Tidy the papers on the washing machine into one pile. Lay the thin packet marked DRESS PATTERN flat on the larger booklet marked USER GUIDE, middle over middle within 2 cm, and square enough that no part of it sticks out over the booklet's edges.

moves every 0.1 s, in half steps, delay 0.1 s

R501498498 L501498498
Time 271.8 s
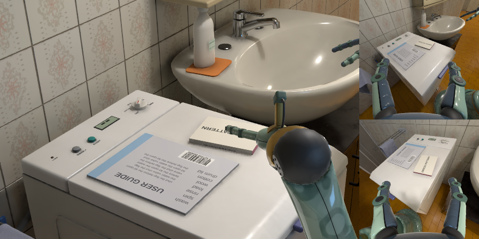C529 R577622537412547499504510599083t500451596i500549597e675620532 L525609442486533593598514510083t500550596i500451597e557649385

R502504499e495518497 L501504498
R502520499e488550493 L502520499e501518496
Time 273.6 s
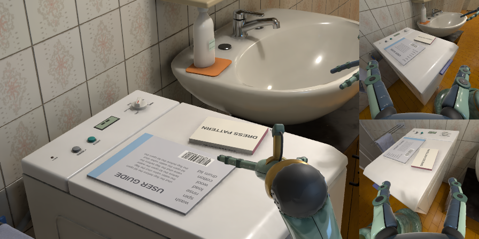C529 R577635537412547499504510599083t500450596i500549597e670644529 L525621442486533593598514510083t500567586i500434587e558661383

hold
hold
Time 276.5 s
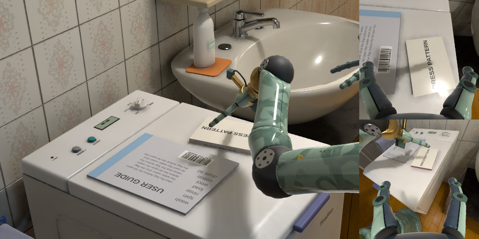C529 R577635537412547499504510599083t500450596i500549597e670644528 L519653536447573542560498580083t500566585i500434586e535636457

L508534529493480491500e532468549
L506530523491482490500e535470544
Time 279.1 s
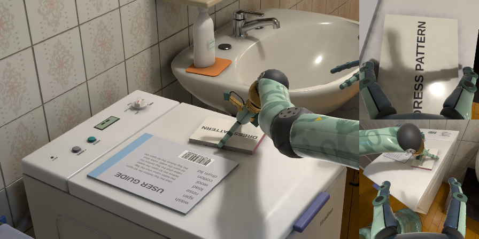C529 R577635537412547499504510599083t500450596i500549597e670645528 L519671544447581525543500590083t500566585i500434586e544628470

hold
hold
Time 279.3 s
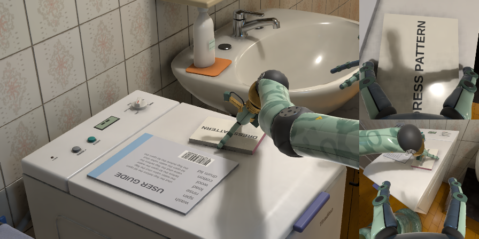C529 R577635537412547499504510599083t500450596i500549597e670645528 L519671544447581525543500590083t500566585i500434586e544627470

Lt500489508i500510507
Lt500496503i500505504
L501498496t500498502i500502501
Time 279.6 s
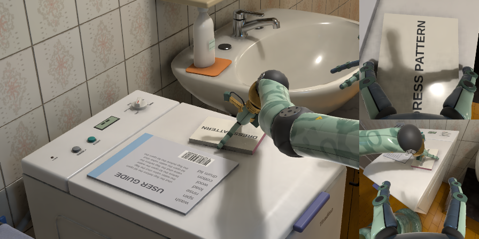C529 R577635537412547499504510599083t500450596i500549597e670645528 L519671544447581525543500590083t500564587i500436587e544628470

Lt500497502i500505503
Lt500489506i500517508
Lt500482508i500529510
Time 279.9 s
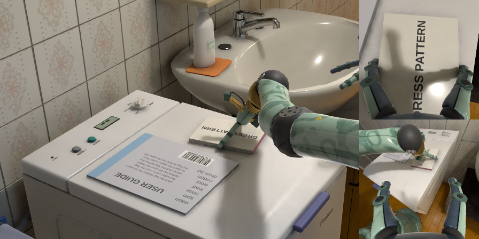C529 R577635537412547499504510599083t500450596i500549597e670645528 L519671544447581525543500590083t500561589i500439590e544628470

Lt500480508i500532509
Lt500480508i500532509
Lt500480508
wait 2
L501494496
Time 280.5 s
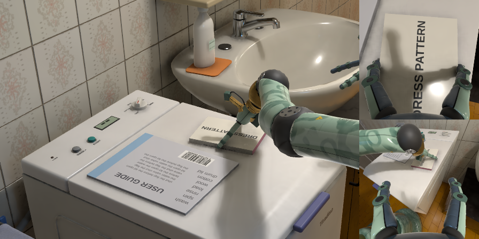C529 R577635537412547499504510599083t500450596i500549597e670644528 L519671544447581525543500590083t500559591i500442591e544627470

L498484494
L493470489500502500500
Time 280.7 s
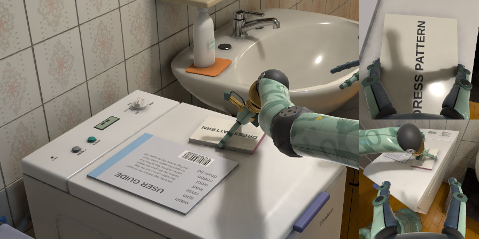C529 R577635537412547499504510599083t500450596i500549597e670644528 L519670544447581525543500590083t500559591i500442591e543627470

L485458481500506500500
L464458466500508500500
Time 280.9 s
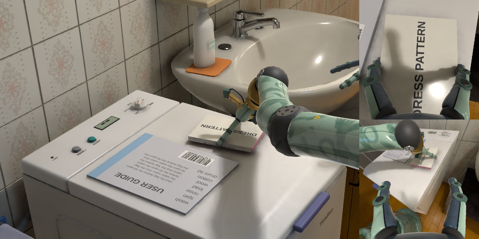C529 R577635537412547499504510599083t500450596i500549597e670644528 L519668543447581525544500590083t500559591i500443591e542626469

L447468450500506500500
L436478443500506500500
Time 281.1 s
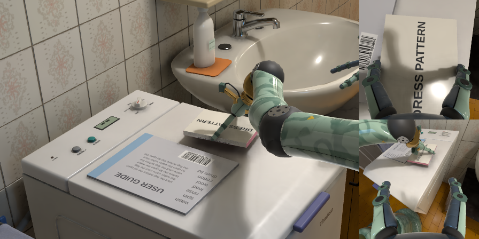C529 R577635537412547499504510599083t500450596i500549597e670644528 L515663540448581527546500589083t500559591i500443592e537625465

L434488441500506500500
L432494440502506499500
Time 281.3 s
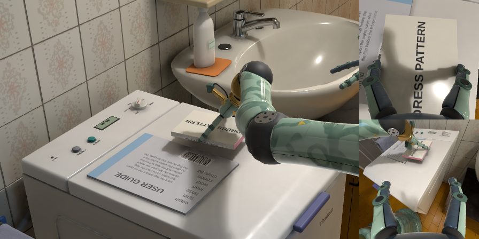C529 R577635537412547499504510599083t500450596i500549597e670645528 L508661534449581528548501587083t500559591i500443592e530624459

L434498440502506499500
L434504440500506500500
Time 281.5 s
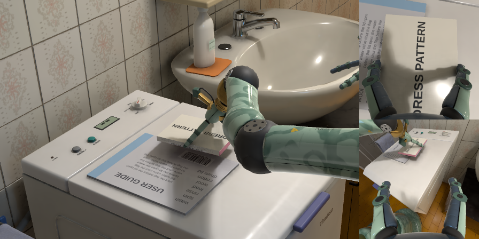C529 R577635537412547499504510599083t500450596i500549597e670645528 L499661526450581530551500586083t500559591i500443592e524624448

L434508441500508500500
L442512449500508500500
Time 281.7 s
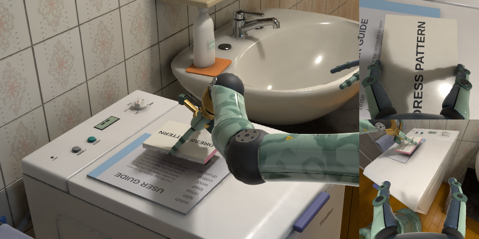C529 R577635537412547499504510599083t500450596i500549597e670645528 L493661522450581531552500585083t500559591i500443592e522624445

L455514458500506500500
L472514473500504500500
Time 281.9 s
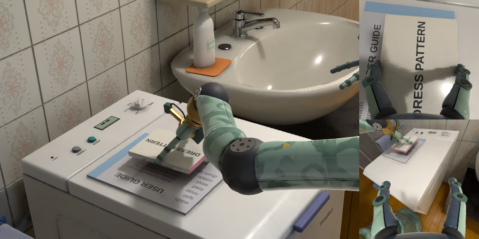C529 R577635537412547499504510599083t500450596i500549597e670645528 L487663516451581532555500583083t500559591i500443592e520624440

L485512483
L496506493500502500500
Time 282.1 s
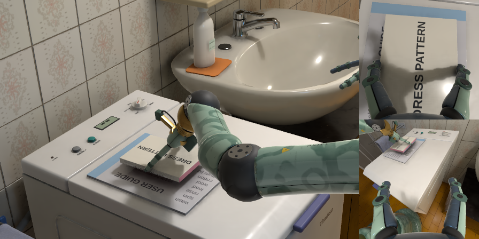C529 R577635537412547499504510599083t500450596i500549597e670645528 L483664513452581533557500582083t500559591i500443592e519625437

hold
L501498498
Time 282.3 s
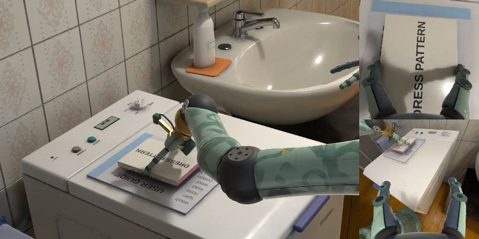C529 R577635537412547499504510599083t500450596i500549597e670645528 L482665512452581533557500582083t500559591i500443592e519625437

hold
hold
L501504496
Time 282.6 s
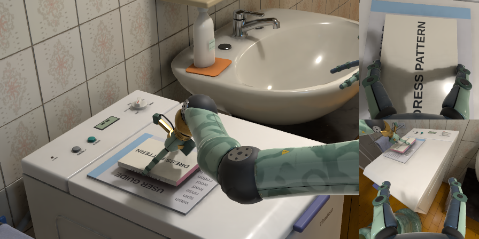C529 R577635537412547499504510599083t500450596i500549597e670645528 L482666512452581533557500582083t500559591i500443592e519625437

L499510496
L499512496
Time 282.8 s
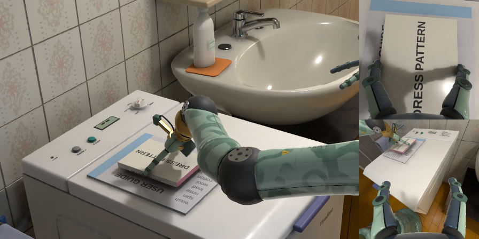C529 R577635537412547499504510599083t500450596i500549597e670645528 L482666512452581533557500582083t500559591i500443592e519626437

L501512498
L501510498
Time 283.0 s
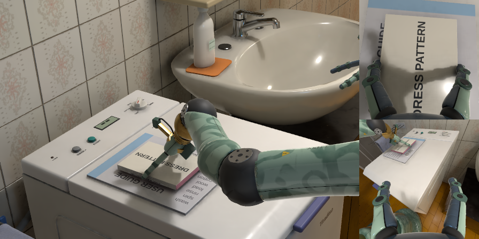C529 R577635537412547499504510599083t500450596i500549597e670645528 L482668512452581533557500582083t500559591i500443592e520626437

L501506498
hold
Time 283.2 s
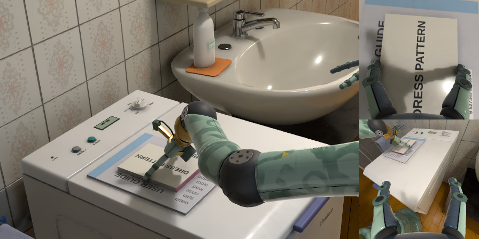C529 R577635537412547499504510599083t500450596i500549597e670645528 L482669512452581533557500582083t500559591i500443591e520627437

hold
Lt500490505i500515506
L501498498t500499500i500500501
L501496498t500502499i500498499
L501494498t500504497i500497498
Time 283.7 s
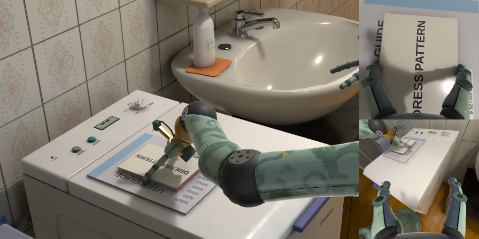C529 R577635537412547499504510599083t500450596i500549597e670645528 L482669512452581533557500582083t500560590i500439590e520627437

L501488496t500510492i500491494
L503478495t500508493i500491493
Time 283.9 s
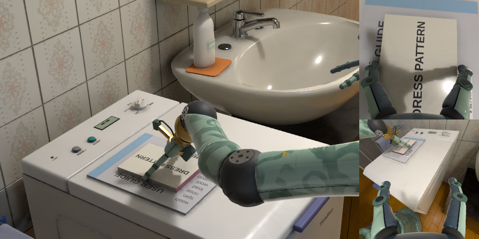C529 R577635537412547499504510599083t500450596i500549597e670645528 L482669512452581533557500582083t500562588i500438589e520627437

L506460492t500505496i500495496
L511444487t500501499
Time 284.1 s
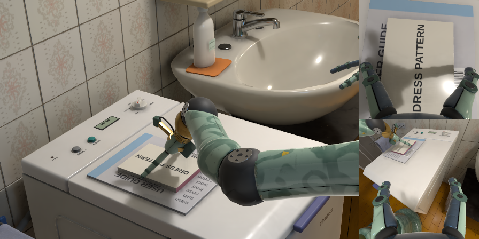C529 R577635537412547499504510599083t500450596i500549597e670645528 L482666512452581533557500582083t500569583i500432585e519626437

L521434478
L530430467t500499501
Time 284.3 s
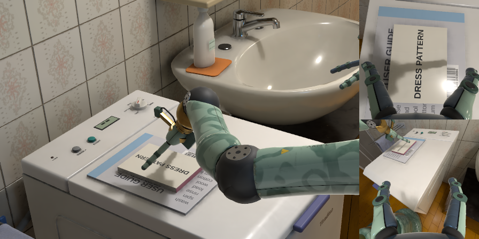C529 R577635537412547499504510599083t500450596i500549597e670645528 L484659510452581533557500582083t500569583i500433586e518623435

L542432457
L545440454
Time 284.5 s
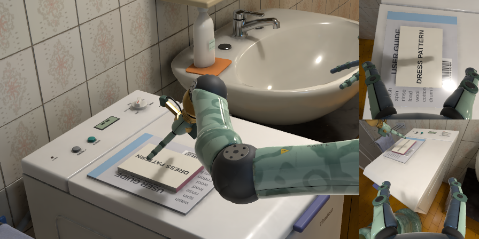C529 R577635537412547499504510599083t500450596i500549597e670645528 L488652507452581533557500582083t500569583i500433586e517620431

L537460463
L525478477
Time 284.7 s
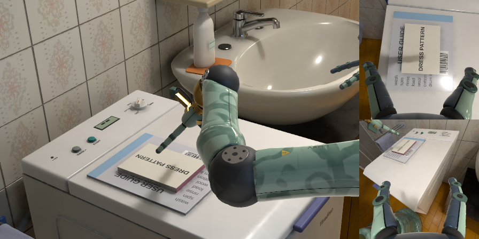C529 R577635537412547499504510599083t500450596i500549597e670645528 L493646502452581534557500582083t500568584i500433586e515618426

L511490489
hold
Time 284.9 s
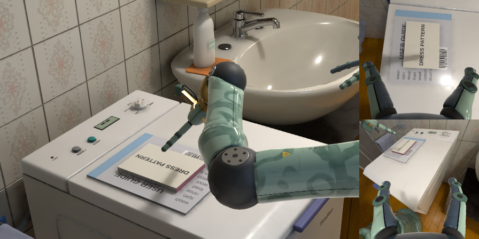C529 R577635537412547499504510599083t500450596i500549597e670645528 L495644500452581533557500582083t500568584i500433586e515617423

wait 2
L501498498
hold
L502498499
hold
